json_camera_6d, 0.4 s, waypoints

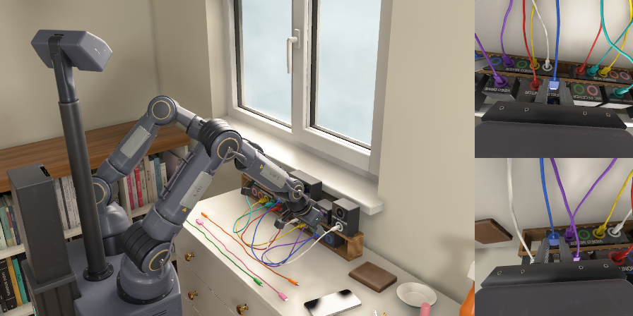R 260 235 1590, 49 64 59, -54 -31 78, 20. L 148 135 1704, 48 63 61, -57 -30 76, 20. Base. Camera 927, -4 -92 -39
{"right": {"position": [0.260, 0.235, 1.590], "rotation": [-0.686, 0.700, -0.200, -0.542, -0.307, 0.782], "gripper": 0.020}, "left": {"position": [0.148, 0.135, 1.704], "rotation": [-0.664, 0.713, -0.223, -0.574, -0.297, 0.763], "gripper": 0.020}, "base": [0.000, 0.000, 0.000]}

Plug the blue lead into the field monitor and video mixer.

{"right": {"position": [0.266, 0.265, 1.606], "rotation": [-0.686, 0.700, -0.199, -0.541, -0.307, 0.783], "gripper": 0.000}, "left": {"position": [0.172, 0.151, 1.719], "rotation": [-0.684, 0.703, -0.197, -0.542, -0.308, 0.782], "gripper": 0.000}, "base": [0.000, 0.000, 0.000]}
